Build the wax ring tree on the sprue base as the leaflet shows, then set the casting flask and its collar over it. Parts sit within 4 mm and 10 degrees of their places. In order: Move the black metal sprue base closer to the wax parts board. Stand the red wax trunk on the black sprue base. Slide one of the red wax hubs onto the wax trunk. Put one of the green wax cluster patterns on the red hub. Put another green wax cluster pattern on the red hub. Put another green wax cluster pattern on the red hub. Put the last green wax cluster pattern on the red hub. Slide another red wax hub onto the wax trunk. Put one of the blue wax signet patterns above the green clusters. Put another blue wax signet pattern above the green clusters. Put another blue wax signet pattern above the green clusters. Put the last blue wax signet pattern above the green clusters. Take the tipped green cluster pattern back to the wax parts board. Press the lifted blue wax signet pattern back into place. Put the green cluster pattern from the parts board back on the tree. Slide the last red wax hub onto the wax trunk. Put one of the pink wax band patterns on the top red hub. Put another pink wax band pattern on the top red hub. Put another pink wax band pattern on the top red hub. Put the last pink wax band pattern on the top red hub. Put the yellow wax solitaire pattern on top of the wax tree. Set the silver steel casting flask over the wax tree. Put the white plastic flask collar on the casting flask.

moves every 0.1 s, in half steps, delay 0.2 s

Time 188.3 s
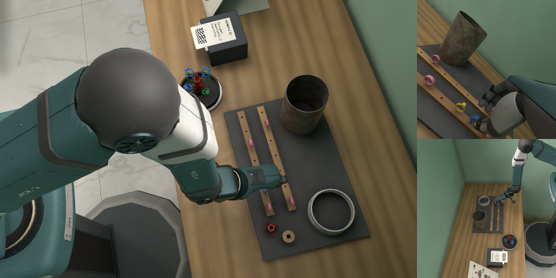C568 R521719303510599502597489521022t515528624i524565626m507565625e481583290

hold
hold
R498512500
R498526500
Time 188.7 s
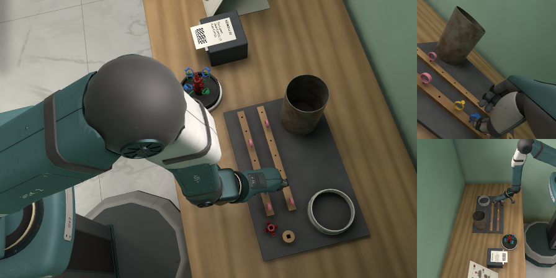C568 R522720302511599502597489520022t515528624i524565626m507565625e482583290

R500530500
R500526500
R500514500
hold
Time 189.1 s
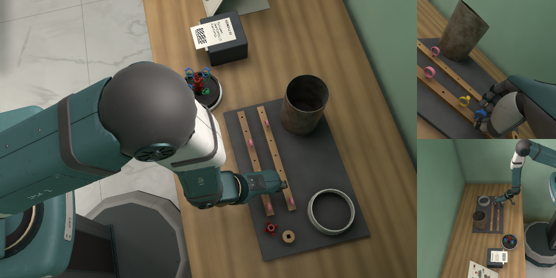C568 R522726302511599502597489520022t515528624i524565626m507565625e484589290

R500500500
hold
Rt500506500i500494500m500495500
hold
Ri499494500m500495500
Rt500505500i499493500m500494500
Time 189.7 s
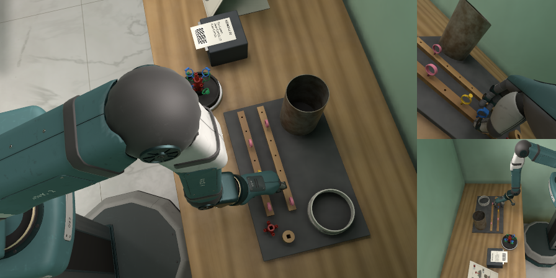C568 R521727302511599502597489520017t515530625i524562626m507563626e485589290

Rt500504500i500494500m500495500
Rt500505500i500493500m500494500
Rt500505500i500495499m500494500
Rt500505500i500496499m500494500
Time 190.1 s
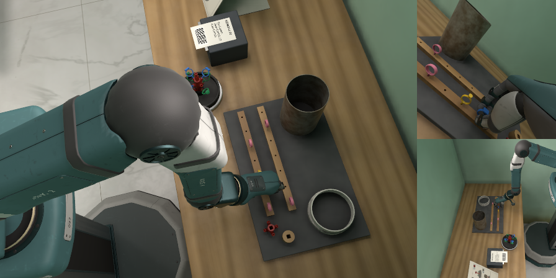C568 R521727302511599502597489520004t515536625i524555626m507557626e485589290

Rt500502499i499496499m500499499
R500500500t500506497i499495498m499498497
Rt501508497i498494498m499497497
R500496500t501508497
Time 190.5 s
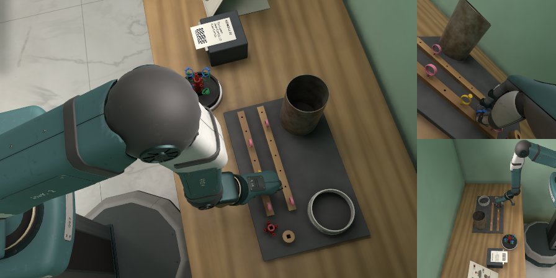C568 R522727302511599502597489520001t515538625i524553626m507554626e484589290

R498492500i499495498m500495498
R498486500i499494498
R498482500
R498482500
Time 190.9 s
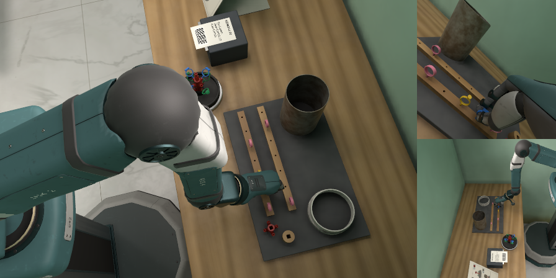C568 R522725302511599502597489520000t515540624i524552626m506554625e484588290

R500482500
hold
R500496500
hold
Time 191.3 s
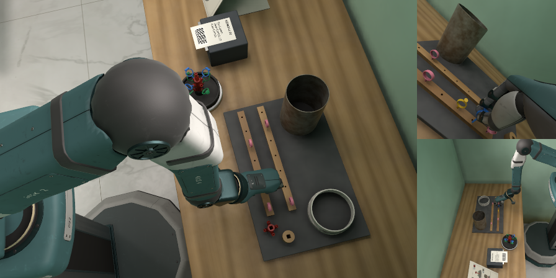C568 R522722302511599502597489520000t515541623i525550626m507552624e482585290

hold
R498490502504504502500
R493480508506506506500
R487478517511512515500
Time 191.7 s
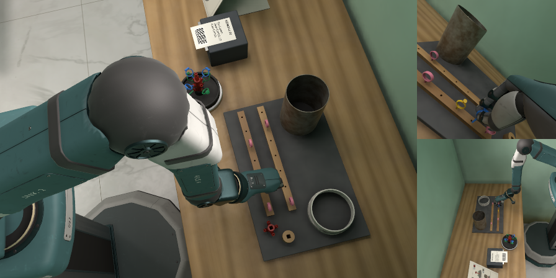C568 R521721302510599503598489519000t515541623i525550626m507552624e482584290

R482480525515516519500
R480484531516520523500
R477486534516522525500
R477488538516524525500
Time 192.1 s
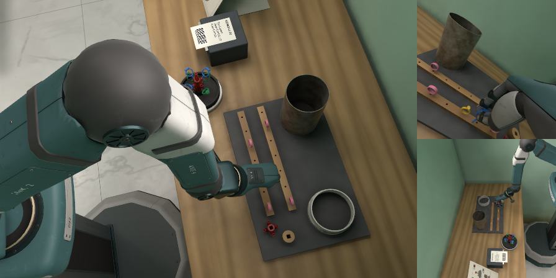C568 R517716308496599514600504505000t515541623i525550626m507552624e477577292

R475490542514524525500
R475492544512524525500
R472492548512524527500
R472492554510524527500
